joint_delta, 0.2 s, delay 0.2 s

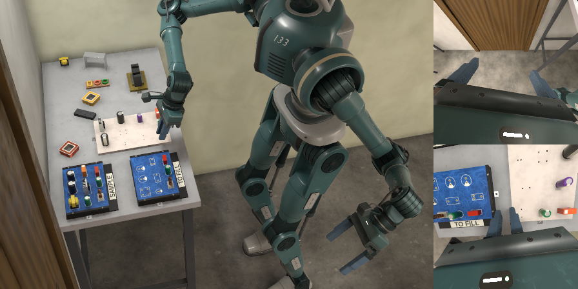R joints 64 37 -93 112 -136 78 82, 431 -113 888, 34 0 -94, -1 -100 0, 17. L joints -35 16 84 117 -96 90 -66, 174 559 1017, 75 -3 -66, -24 -94 -23, 110. Torso joints 479. Base. Camera 760 1230 2300, -25 -64 -73, -93 36 0

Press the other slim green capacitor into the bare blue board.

R449479566484492655808517 B500500500
